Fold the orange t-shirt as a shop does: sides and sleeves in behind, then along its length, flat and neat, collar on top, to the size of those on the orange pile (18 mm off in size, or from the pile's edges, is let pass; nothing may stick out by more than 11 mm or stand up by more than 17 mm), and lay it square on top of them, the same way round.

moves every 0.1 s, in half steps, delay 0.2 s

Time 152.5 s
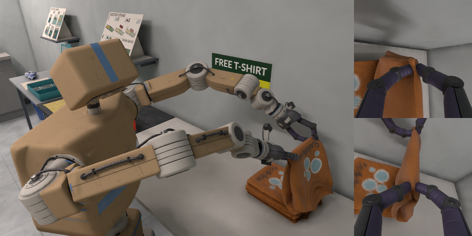C526 R586633439577550540560461430002t500490644i500509644e492582374 L617633467576560475543425450001t500511645i500493643e515583512

R477524520508500507500 L477526520512500509500
R479524519508500507500 L477524520510500510500
R477528520509500508500 L477524520510500510500
R477526520509500508500 L477524520510500510500
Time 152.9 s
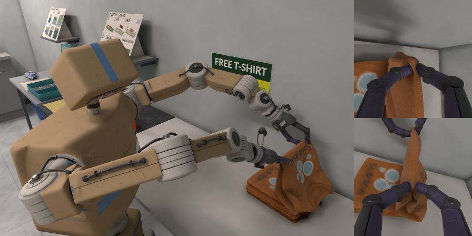C526 R582640443575551542562468428002t500490644i500509644e493585374 L613639471572567480548432445001t500510645i500493644e515582514

R476526519509500508500 L479524519510500510500
R476524519509500508500 L477524520512500509500
R480524517509500508500 L478524518512500509500
R481524518509500508500 L479522519509500508500
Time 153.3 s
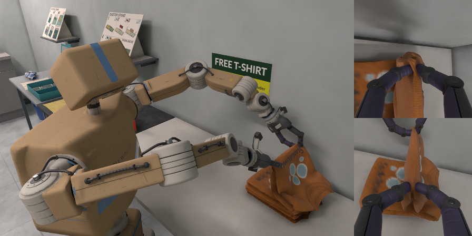C526 R578646448572553546564477426002t500490644i500509644e494589375 L609646476567573485552440440001t500510645i500493644e515582514

R481522518509500508500 L481522516509500508500
R480522517509500508500 L480522517509500508500
R482520513508500507500 L481520516508500507500
R484520512508500507500 L483518515507500508500
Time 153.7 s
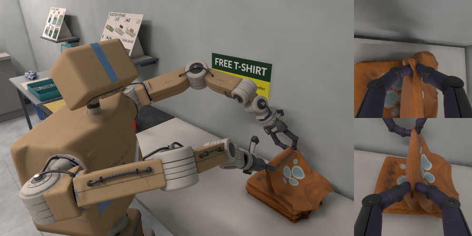C526 R574651453568554549565486425002t500490644i500509644e494593375 L605651480562578490556447436001t500510645i500493644e515582515

R489510509 L488510507505500504500
hold
L496496500
hold
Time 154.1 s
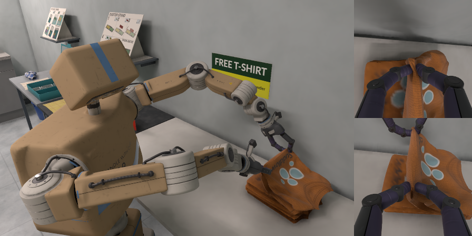C526 R572655455566554552565492425002t500490644i500509644e494596376 L603655483560580494557452434001t500510645i500493644e515583515

hold
hold
L498496497
hold
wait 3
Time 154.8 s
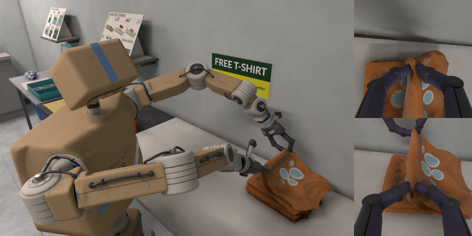C526 R572655455566554552565492425002t500490644i500509644e494596376 L603655483560580494557452434001t500510645i500493644e515583514

hold
R492502502504500502500 L493502504504500502500
R488508507507500505500 L489508509505500504500
R487512510509500508500 L487514510506500506500
R485514511509500508500 L485516514508500507500
R485516514511500507500 L485516514509500508500
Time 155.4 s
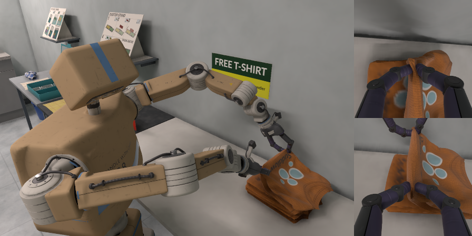C526 R571657456565554553565496424002t500490644i500509644e495597376 L602656484558581495558455433001t500510645i500493644e515583514

R483516515511500507500 L482516513509500508500i500533478
R484518512512500509500 L482516513509500508500e506520490
R482518513512500509500 L482516513511500507500e507526489
R482520513510500510500 L483518515509500508500
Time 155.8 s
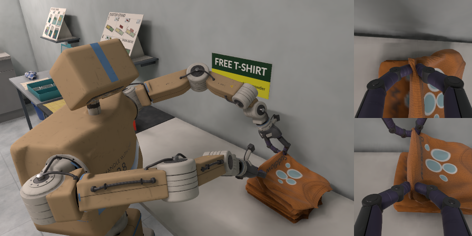C526 R568661459562554557565505425002t500490644i500509644e495601376 L599661487553585501561462430001t500510645i500493644e515584513

R483518515510500510500 L485518514509500508500
R485516514509500508500 L483516515509500508500
R484516512511500507500 L484516512511500507500
R484516512511500507500 L484516512511500507500
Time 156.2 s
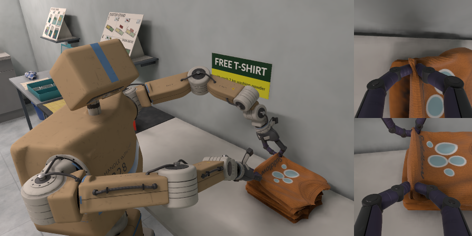C526 R566665463558554561565516425002t500490644i500509644e495606376 L597665490548587506563471428001t500510645i500493644e516587512

R485514511508500507500 L485514511509500508500
R485512511508500507500 L485510511508498507500
R486510508508500507500 L485510511508500507500
R488510507506500506500 L488510507507500505500
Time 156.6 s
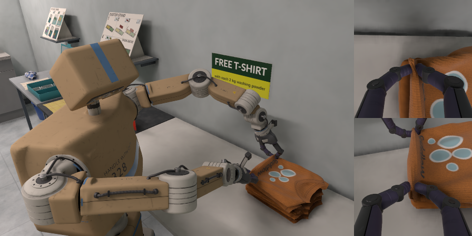C526 R563669466555552565563524427002t500490644i500509644e494610377 L594669493543589512564479426001t500510644i500493644e517589508

R491508505505500504500 L490508506505500504500e505524488
R492504502 Le503518494
hold
hold
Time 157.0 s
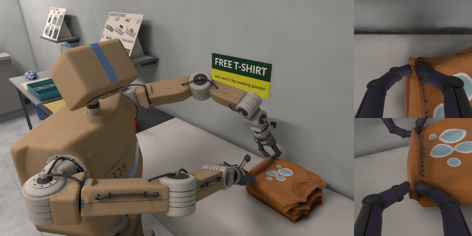C526 R561672467553552567562530428002t500490644i500509644e494613377 L593671495540590516565484425001t500510644i500493644e517591506

hold
hold
hold
L494498501
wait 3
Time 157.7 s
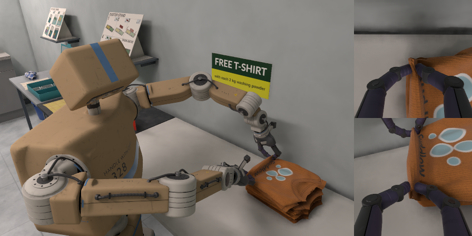C526 R561672467553552567562529428002t500490644i500509644e494613377 L593671495540590516565485425001t500510644i500493644e517592507

hold
R500486496498500497500 L498486497
R505474493494500494500 L503474494499500498500
R506464490492500493500 L504466491495500496500
R507462489491500492500 L506462490494500494500
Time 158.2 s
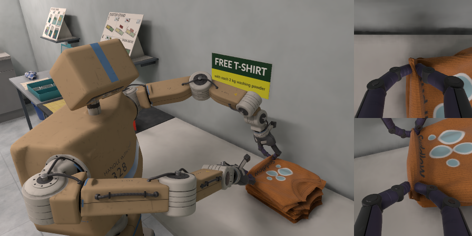C526 R562670467554552566563528427002t500490644i500509644e494613377 L593670495540590516565484425001t500510644i500493644e517591507

R506460487490500490500 L507458489494500494500
R508458486490500490500 L506458487495500496500
R510454485488500491500 L507456484494500494500
R509452483488500491500 L507454484492500493500
